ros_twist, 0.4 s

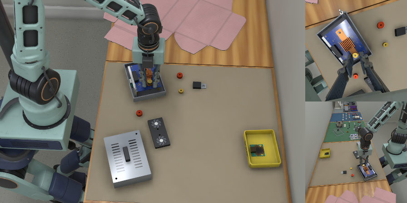R 348 132 61, 0 0 -100, 100 -1 0, 22. Base. Camera 417 -712 1176, -4 56 -82, 100 6 -1

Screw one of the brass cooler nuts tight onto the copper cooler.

twist: {linear: {x: 0.012, y: 0.006, z: 0.000}, angular: {x: 0.00, y: 0.00, z: 2.10}}
gripper: {position: 0.022}
cmd_vel: {linear: {x: 0.000, y: 0.000}, angular: {z: 0.000}}
